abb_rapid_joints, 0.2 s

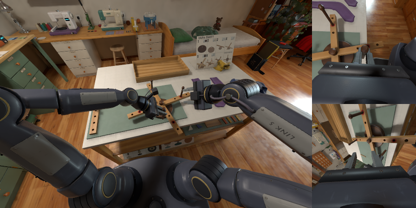R joints -29 -24 -12 124 164 -41 98, 372 -179 268, 62 34 -70, -74 -3 -67, 46. L joints 5 24 40 118 13 26 113, 360 -77 160, 6 -73 -68, -100 -8 0, 11. Torso joints 426. Base. Camera 47 -7 633, 62 -5 -78, -8 -100 0
T_ROB_R: MoveAbsJ [-29.3,-23.5,-12.0,123.9,163.9,-41.3,98.3], vmax, fine, tool0;
T_ROB_R: g_MoveTo 45.5;
T_ROB_L: MoveAbsJ [5.0,24.4,40.3,117.9,12.8,26.1,113.5], vmax, fine, tool0;
T_ROB_L: g_MoveTo 10.6;
Set_torso [425.9];
Set_base [0.0,0.0,0.0];

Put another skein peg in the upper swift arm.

T_ROB_R: MoveAbsJ [-29.4,-23.5,-12.1,123.9,164.0,-41.3,98.2], vmax, fine, tool0;
T_ROB_L: MoveAbsJ [-4.2,30.9,37.6,113.0,9.7,26.8,115.3], vmax, fine, tool0;
T_ROB_L: g_MoveTo 0.0;
Set_base [0.0,-0.1,0.0];
